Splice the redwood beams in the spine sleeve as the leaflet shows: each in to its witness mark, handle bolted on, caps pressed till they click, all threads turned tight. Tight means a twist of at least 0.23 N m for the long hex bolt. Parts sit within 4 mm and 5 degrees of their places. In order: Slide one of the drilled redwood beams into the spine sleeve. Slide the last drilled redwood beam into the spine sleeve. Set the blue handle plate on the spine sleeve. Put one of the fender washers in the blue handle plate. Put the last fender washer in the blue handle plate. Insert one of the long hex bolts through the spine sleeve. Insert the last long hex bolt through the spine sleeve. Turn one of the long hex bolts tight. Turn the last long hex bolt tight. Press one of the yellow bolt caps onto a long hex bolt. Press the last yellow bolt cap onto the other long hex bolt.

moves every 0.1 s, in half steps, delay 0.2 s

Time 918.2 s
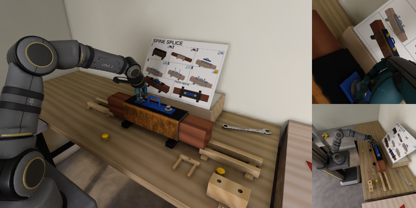C529 R481598438498600498547503588006t514526590i515550590m506537557e426526357

R496498499500644494500t501506498
R498498499500644494500t501505499i500496499m500500498
R500498500500636494500t501504499i500497499m500501498
R500500500498600495500t501503499i500498499m500501499
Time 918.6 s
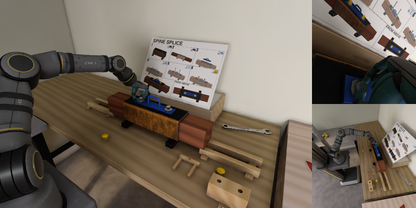C529 R480597437497600500596503529006t514526590i515551591m506537554e406538368

R500502500497558497500t502503499i500499499m500500501
R501502498t502502499m500499503
Ri500499499m500499504
Rm500500504
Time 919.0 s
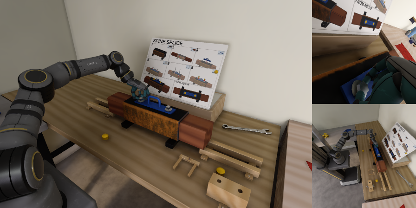C529 R480597437500600500597500478007t514525591i515551592m506537554e408553377

Ri500498499
R503500499500492500500t500501500i500499500m499500500
R503500499500478500500t499500500i500500501m500500498
R502500501500446500500t500499500i500501500e466468477
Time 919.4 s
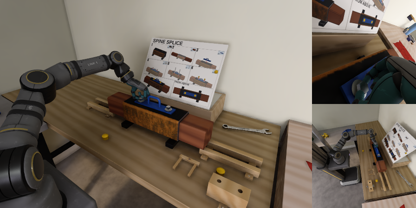C529 R480597437500600499597500476007t514525591i515552591m506537558e409553377

R502498501500408500500t500498500i500502500
R501496503502380501500t500497500i500503499
R502492501500370500500t500497500i500503500
R504492501500370500500i500504500
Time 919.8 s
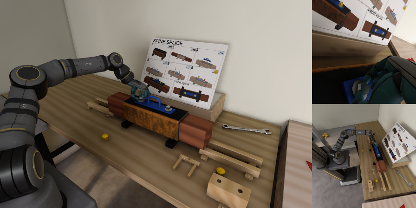C529 R480597438499600500600501509009t514523591i515553592m506537556e405549374

R503494503500364500500i499503500m500500503
R505494504502358501500m500500505e635424431
R504494501504352500500
R504494501506350500500m500500504
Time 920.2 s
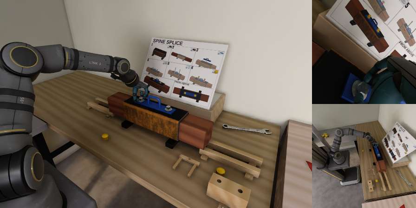C529 R480598438498600498568503573014t514521591i514557591m506537557e413531362

R501496503506348500500
R501498503506358502500
R502500501506398502500
hold
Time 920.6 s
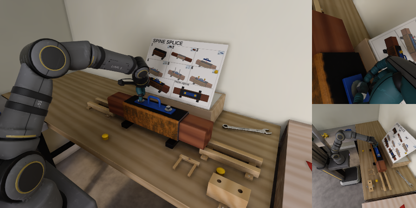C529 R480597438501600498493502600014t514521591i514558591m506537562e434527356

R501502498501478503500
R501500498
hold
hold
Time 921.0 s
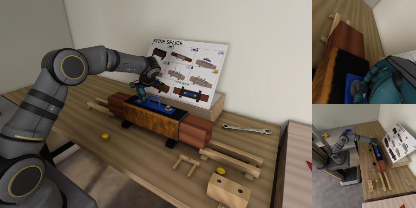C529 R480597439500600500460500592014t514521591i514558591m506537562e443532359

Rt500501500
R503500499500502500500t501505500i501495500
R503500499500504500500
R503500499500508500500
R501500498500514500500t500499500i499500500
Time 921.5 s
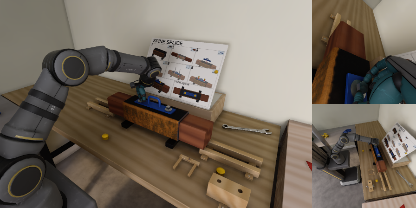C529 R480597438500600500460500592011t514523591i515556591m506537562e443533359

R500498500500526500500t500500499i500499499
R500498500500540500500t500503498i500496498m500500498
R503496499500568500500t500506497i501493497m500500497e451468484
R503494499500598500500i501495498
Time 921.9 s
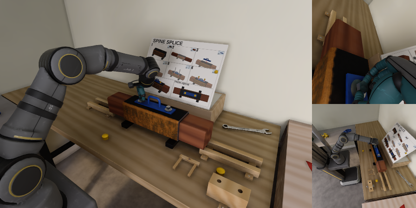C529 R481598438500600500469500595009t514524591i515553591m506537562e442531358

R503492499498622499500t501507497i501494498m500500497
R501492498500636500500m500500497
R500494500501642498500t502507497i501494498e368518534
R498494499501642496500m500500497
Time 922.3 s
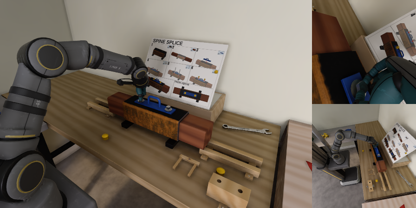C529 R481597438499600498521502598006t514525590i515551590m506537558e433526356

R498494499502644494500
R496496499502644494500t501506498m500500498
R498498499500644494500i501495498m500500498
R500498500500644494500
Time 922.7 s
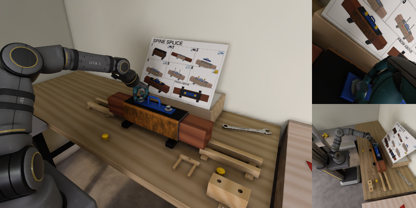C529 R481598437497600499584503554006t514526590i515550590m506537555e413531363

R500500500498616495500t502505498i501496498m500501498
R500500500498574495500t502504498i500497499
Rm500501500
Rt502503499i500498499m500500501
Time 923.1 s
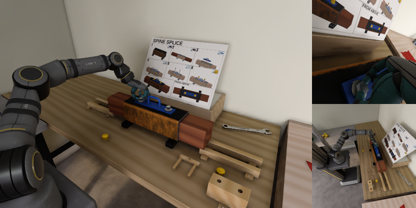C529 R480597437499600501599501485006t513525590i515551591m506537553e406550375

R503500499t502502499m500500502
Ri500498499m500499503
R503500499499498502500t501501499i500499499m500500501
R503500499499484502500t500501500i500499500m500500499
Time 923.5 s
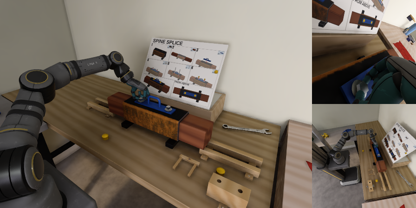C529 R480597437500600500597500476007t514525590i515551591m506538554e408553377

R503500499499462502500t500499500i500501500e474480484
R502498501500422500500i500501500
R502496501500390500500t500498500i500502500
R501494503500372500500t500497500i500503500
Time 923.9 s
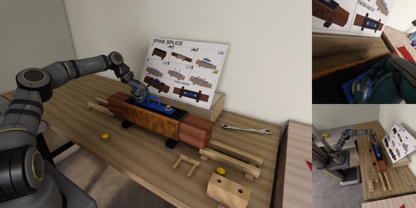C529 R480597437500600500599500488008t514524591i515552591m506537554e407552376

R504492501500370500500t499496500i499504500
R503494503500366500500
R505494504500360500500t500499500m500500502
R503494503503354499500i500501500m500500505
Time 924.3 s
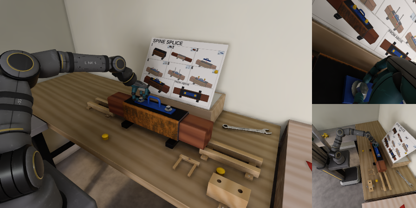C529 R480597438498600499585502553013t514521591i514556591m506537554e407537367

R504492501505350498500t501501500i500501500m500499506e634480462
R503494503506348500500m500499506e619514491
R500498504506348502500
R501500503505380504500
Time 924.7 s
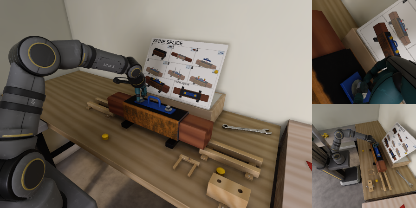C529 R481597438500600497522503598014t514521591i514557592m506537559e428526356

R503502499505426504500m500500501
hold
hold
hold
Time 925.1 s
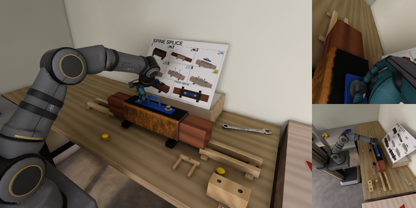C529 R480597439500600500462500592014t514521591i514557592m506536562e442532359

hold
Rt500504500i500496500
R501498498500504500500t500505500i500495500
R500498500500508500500
R500498500500512500500t500503500i500497500
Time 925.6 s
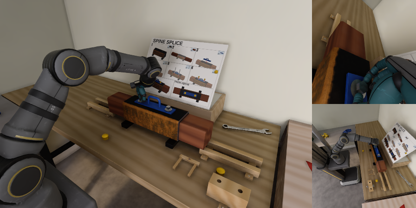C529 R481597438500600500460500591013t514521591i514557592m506536562e443533359

R500500500500518500500t500498499i500499499
R501498498500534500500t500501498i500497498m500500499
R503498499498554499500t501504497i501495497m500500498
R503494499498586499500t501506497i501494497m500500497
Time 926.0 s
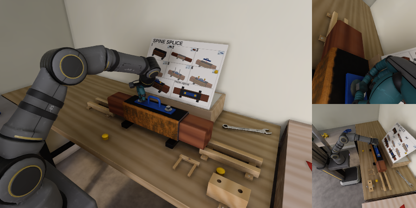C529 R481597438500600500465500594008t514524591i515553592m506536562e442531358

R503494499498614499500
R501492498500632500500t501507498i501493498m500500497e394478499
R501492498501640498500
R498494499501642498500m500500497
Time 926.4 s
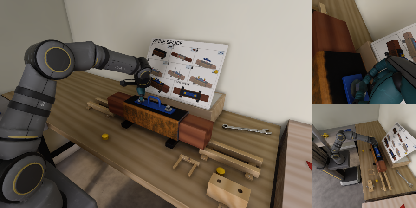C529 R481597438500600498504502600006t514525590i515551590m506536559e435526356

R498496499501644496500i501493497
R496496499502644494500t501506498i501494498m500500497
R496498499501644492500t501505498i501495498
R498498499500644494500i501496498
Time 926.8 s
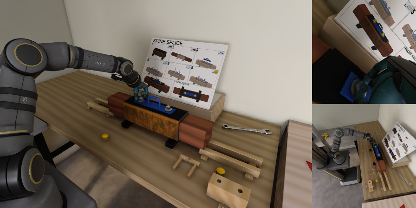C529 R481598438497600498573503568005t514525590i515550591m506536556e415530362

R498500499500630494500t501504499i501497499m500501499
R501500498500592496500t501502499i500497499
Ri500498499m500501501
Rt501501499m500500502
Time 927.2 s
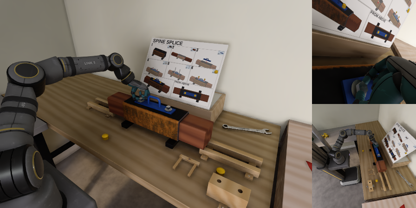C529 R480597437499600501600501497006t514525590i515551592m506536554e406548374

Ri500499499m500500503
Rt501500500m500500503
Rm500500503
R503500499497490501500i500499500m500500501e492504499
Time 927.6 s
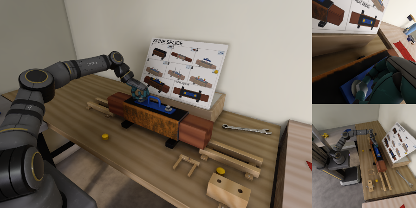C529 R480597437500600500597500476007t514525590i515551592m506537555e409552377

R500500500500474500500t500500499i500500501m500500498
R502500501500438500500t500499500i500501500
R501498503500400500500t500498500i500502500
R501494503499376502500t500497500i500503499
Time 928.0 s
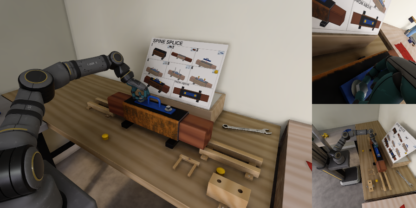C529 R480597437500600500598500481007t514525591i515552592m506537557e408552376

R502492501500370500500t499496500i499504500
R504492501500368500500
R504494501500364500500t500499500i499503500m500500503
R503494503503356499500t501501500i500502500m500500505
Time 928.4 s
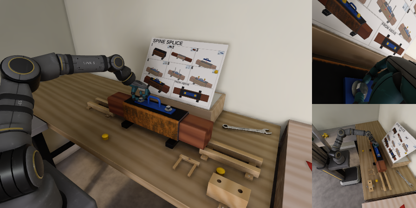C529 R480597438499600499592502539012t514522590i515555592m506537555e406538368

R503494503504352500500
R503494503504348500500m500500504e625504480
R503496503506348500500
R501500503506364502500
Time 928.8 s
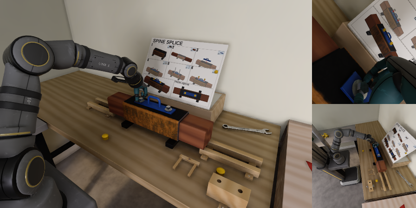C529 R480598438499600497540503592014t514521591i514558592m506537559e426525356

R502500501505408504500
R501500498503450503500m499500501
R501500498
hold
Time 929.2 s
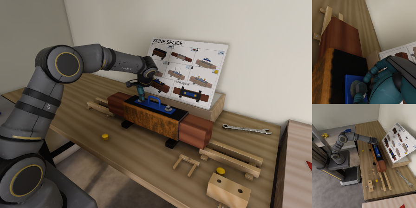C529 R480597439501600499467501594014t514521590i514558592m506537562e442531358

hold
Rt500502500i500498500
R503500499500504500500t501505500i501495500
R503500499500506500500i501495500
